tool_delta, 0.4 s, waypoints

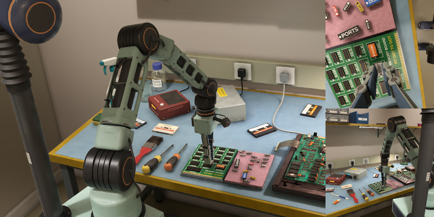R 71 936 1378, 0 100 -1, -42 -1 -91, 14. Base. Camera 1815, -5 46 89, 99 10 0

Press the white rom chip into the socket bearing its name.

R490496508500499498486 B499500500
